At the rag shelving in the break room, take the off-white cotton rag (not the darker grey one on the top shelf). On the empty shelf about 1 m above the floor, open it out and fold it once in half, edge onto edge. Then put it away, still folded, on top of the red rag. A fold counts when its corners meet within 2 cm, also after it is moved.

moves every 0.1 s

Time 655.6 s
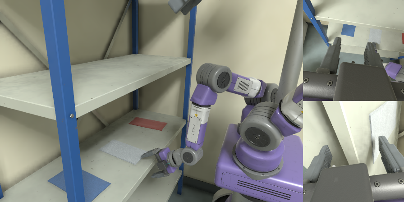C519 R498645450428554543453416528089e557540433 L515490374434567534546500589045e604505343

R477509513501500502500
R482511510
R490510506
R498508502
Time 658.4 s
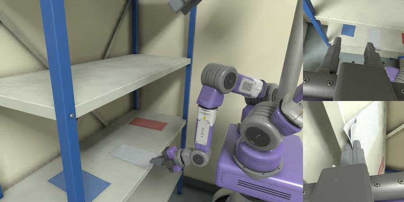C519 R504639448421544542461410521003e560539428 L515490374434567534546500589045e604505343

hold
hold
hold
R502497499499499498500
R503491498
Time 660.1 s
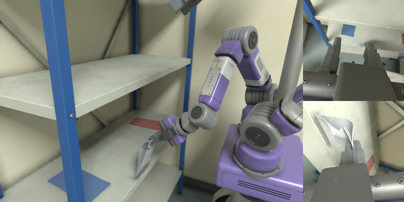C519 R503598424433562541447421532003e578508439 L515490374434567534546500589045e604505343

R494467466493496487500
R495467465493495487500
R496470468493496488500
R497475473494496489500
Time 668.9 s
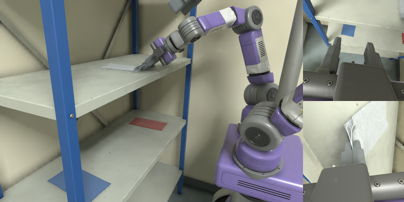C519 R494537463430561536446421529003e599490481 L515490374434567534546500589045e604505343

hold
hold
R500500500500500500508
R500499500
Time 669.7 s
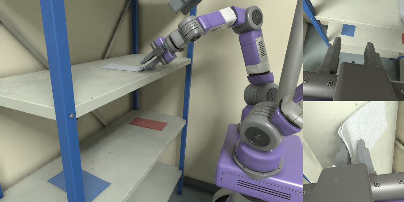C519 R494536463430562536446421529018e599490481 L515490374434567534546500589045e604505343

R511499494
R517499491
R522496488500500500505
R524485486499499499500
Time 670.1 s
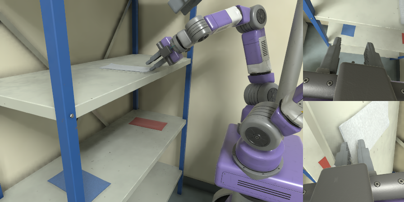C519 R501536460430561536446421528018e603489481 L515490374434567534546500589045e604505343

R520475487498498498511 L500501502
R505475493493502498500 L498503509500501501500
R489483499488506500506 L496506516
R480492503486510501500 L495508520500501501500
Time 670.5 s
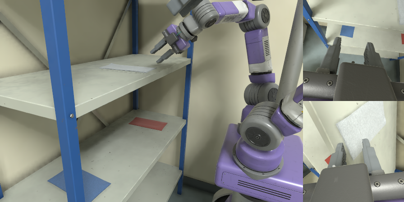C519 R504526456432566532445425538033e605489481 L514492378434567535547500588045e605505343

R477497504486511502503 L496508521500502501503
R477499504486511503500 L496508520501502501500
R477499505486511503504 L495508521
R477499505486511503500 L495507521501502501500
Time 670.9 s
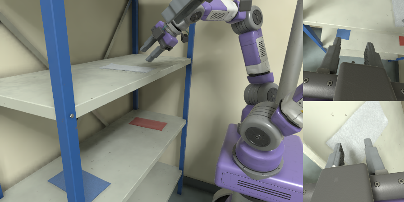C519 R493525458435571528458436564040e595491478 L512495388434565537549500587048e604504344

R476499504486511503504 L496507521501502501505
R476499503486511503500 L496508520
R477499504486511503504 L495508520500502501500
R477499504486511503500 L495508521
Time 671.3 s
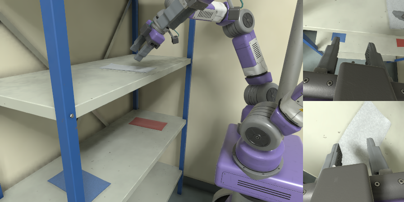C519 R484525460437574524471449580048e588494477 L510499396434564539551500586050e604503345

R477499504486511503504 L496508521501502501500e494498500
R477499504486511503500 L495509522e493498501
R477500504486511503504 L495510524501502501504
R478501506486511503500 L493513530501502501500
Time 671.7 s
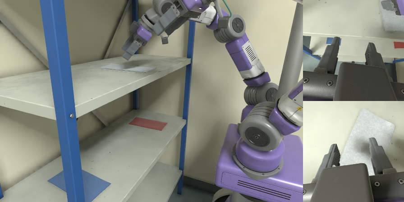C519 R474524461437576518487467593056e579500475 L508503406434563541553500585050e601502346

R479502507486511503503 L492518536501503501507
R482504508488509502500 L490523542501503502500
R485506509490508502500 L489525545501503502500
R489506509492507502500 L489526546502504502500
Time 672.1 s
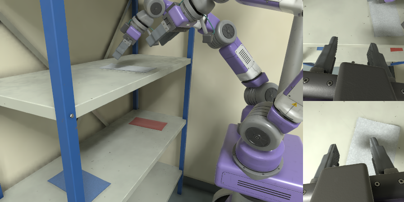C519 R465526465437577513504486599059e571506475 L503513426435561545557500582057e594497352

R492507509493505502503 L489526546502504502505
R493507508494505502500 L489526545501503502500
R494507509494505501500 L489526546501503502500
R494506508495504501500 L490524541502503502500
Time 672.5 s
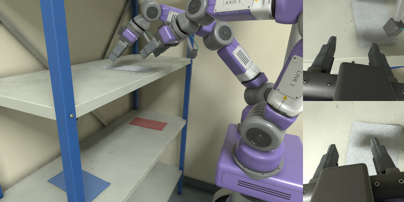C519 R463529468437577511510494599062e570507476 L498523443435559549561500580062e587493360

R494505507495503501500 L492521535502503501500
R496504504497502501500 L495514525501502501500
R497503502498502500503 L497508515500502501503
L499503506
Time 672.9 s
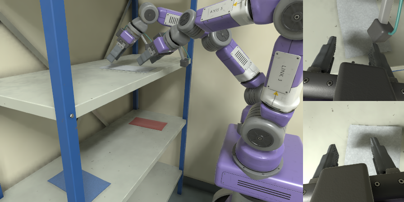C519 R460531470436577509514500599062e568508478 L495530455436557552563500577062e580490366

R500500500
hold
hold
hold
hold
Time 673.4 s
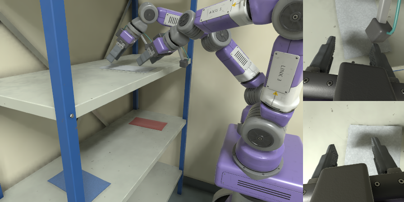C519 R460531471437577509515500599065e568508477 L495530455436557552564500577065e579490366

R497501501 L498501501
R493503503499500501500 L497503503
R487507505 L495506505499499501500
R484509507499500501500 L494508506498499501500
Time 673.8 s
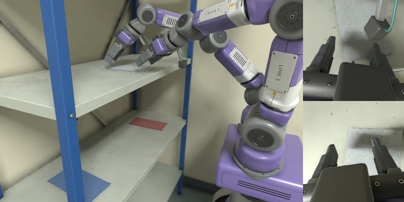C519 R458532472436576509515501599065e566511477 L494532456436557552563501577065e578490368

R483510506498500501500 L493511506
R485511505 L494511505499500500500
R491510503 L497510503
R497508502500500500488 L499508501500500501488
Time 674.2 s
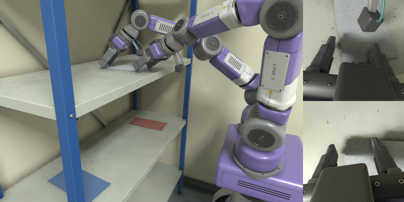C519 R451537474435576507515503599065e560517477 L492537459435557550563503578065e574490370

R501504503 L502505502
R501503505500500500476 L504503504499500500476
R500503507 L504503505
R500503507500500500469 L504503506499500499466
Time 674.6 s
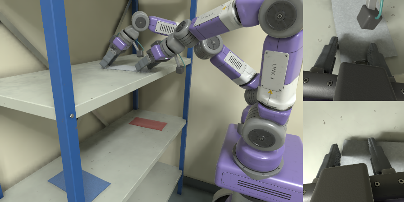C519 R452537476435576508515503599047e561516478 L493537460435557551563503578050e574490370

R501502506 L503503505
R501502505 L503503504
R500502504
hold
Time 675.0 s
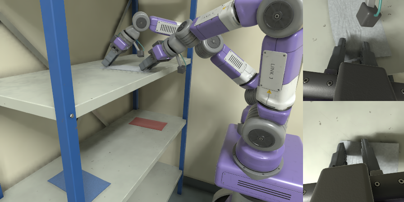C519 R452537478435575508515503599030e562515480 L494537462435557550563503578030e574490371

hold
hold
R499502497497500500516 L497502498497500501516
R499501493495500501534 L495501495495500502534
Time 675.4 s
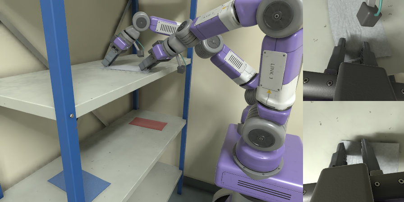C519 R452537477434575506515505599031e562516480 L494537461434557549563505578030e573490371

R498501490 L493501492497500501500
R498502489501500500500 L493502491500500499500
R498503492504500498500 L495502494503500498500
R499504498505500497504 L498503498504500498510
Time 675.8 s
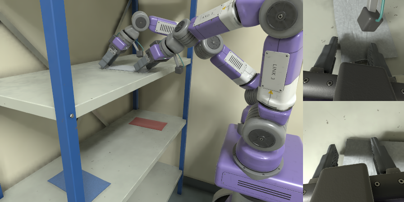C519 R452537474435576508515502599064e560517477 L492537459435556551563502578064e574490370

R500503503 L501503502503500498500
R500503505501500499477 L503503504501500499478
R501503507 L504503506
R501502506500500499490 L504502505499500499475
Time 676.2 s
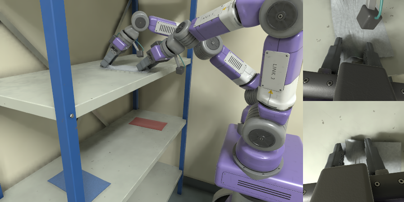C519 R452538476436576509515501599038e560517477 L493537460435556552563501578035e574490370

R500502506500500499490 L504502504
R500502506 L503503504499500500500
R501502504500500500497 L502503504
hold
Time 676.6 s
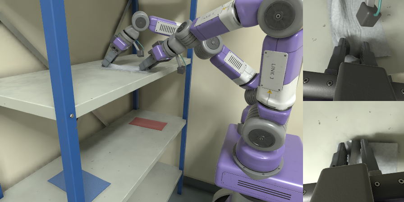C519 R452538478436576509515500599028e561516478 L494537462435556552563501578029e574490371

hold
R499502501 L500502500
hold
hold
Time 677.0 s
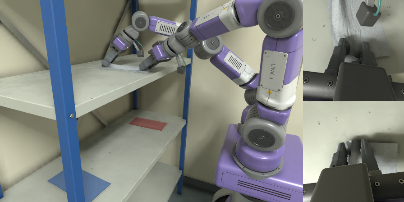C519 R452538478436576509515500599028e561516478 L494537462435556552563501578029e574490371

R500502501500500499503
R500502501500500499493 L500502500499500499492
R500501502 L501501502
R500500505499500500490 L503500503500500499490
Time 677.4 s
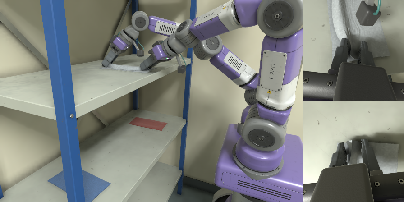C519 R452538478436576509515500599023e560517478 L495537462436557552563501578019e574490371

R500499507499500500490 L504500504500500500490
R501499506500500500491 L504499505500500500490
R501499505500500500491 L504499505500500500494
R501499505500500500491 L503499504
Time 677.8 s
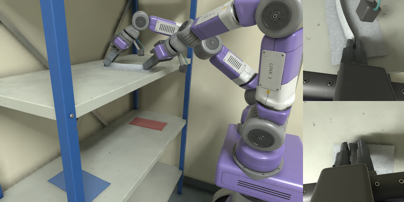C519 R453537481436576509515501599014e561517480 L496537464436557552563501578004e573490371

R500499503 L502500503500500500495
R500499501500500500493
L500499500
hold
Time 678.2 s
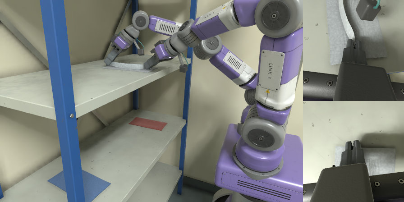C519 R453537482436576509515501599002e561517480 L497536465436557552563501578002e573490372

R500497500 L500496500
R500494501 L500494501
R501493501 L501493501
R501493501501500500500 L501494501
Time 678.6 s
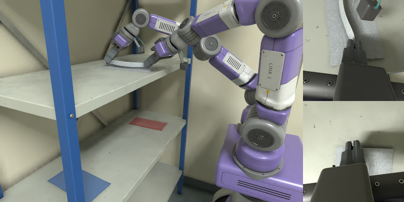C519 R453534482436576509515501599002e560518479 L497534465436557552563501578002e573490371

L501495501501500500500
hold
R500500500 L500500500
hold
R500499500
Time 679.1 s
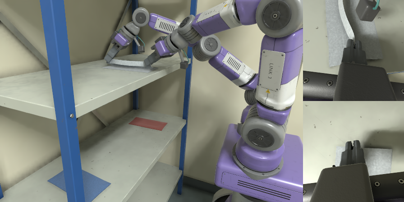C519 R453534482436576510515500599002e559518478 L497533465436556552563500578002e574490371

R500496502499500502500 L500497502499501500500
R502492506498500503500 L502492506497502501500
R506485513496500506500 L506485513495503503500
R508480519493500508500 L508481519493503504500
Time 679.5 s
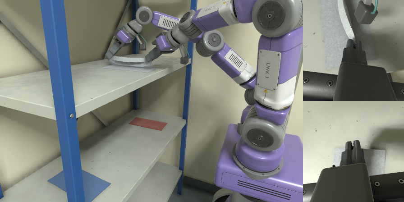C519 R454529486431572506515505599002e564514483 L498529469436558551565506575002e572490373

R510478525491500507500 L510480525491502504500
R511482529489500506500 L511482529489501505500
R512488531488500506500e522493534 L511488532488500506500
R513492533488500506500 L513494534489500506500
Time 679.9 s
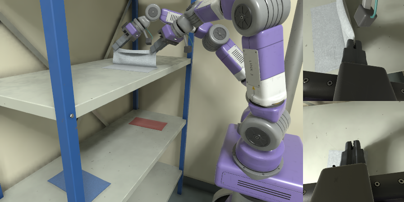C519 R459522499425566495514523596002e573509495 L503522482432561542565523572002e564490383

R513499534489499506500 L513500534489500506500
R513506532489499505500 L512506532489500506500
R513513531490500504500 L512513531491500505500
R511518529492500504500 L512519529492500504500
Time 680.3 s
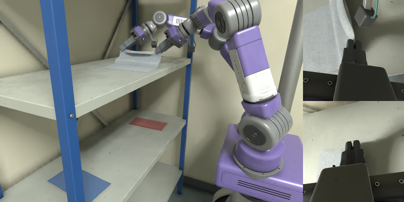C519 R465526513420558485511538592002e583508508 L509526496428561533563538568002e557492400

R509522524493500504500 L509523525493500503500
R508524520494500503500 L507524520494500503500
R505519514496500502500 L505519513496500502500
R503512508498500501514 L504512508498500501514
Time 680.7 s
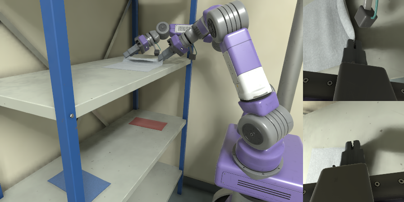C519 R468534521418554481509546589002e589510517 L512535504426561528561546564002e556495412

R501505504501500499500 L503504504501500499500
R500500505504500497532 L504500503505500498532
R500499507509500495500 L505498505510500495500
R502500511514500493540 L507499508514501493529
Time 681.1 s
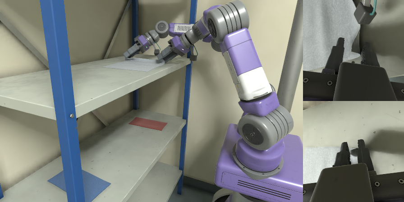C519 R468535524421560486511536593025e587510516 L514535506429561534563536569041e556495412

R503501514516500492532 L509500511516501493500
R505502517516500492532 L510501514516500492516
R506501520516500492500 L511501518515500492500
R507500521515500493500 L510500519514500493500
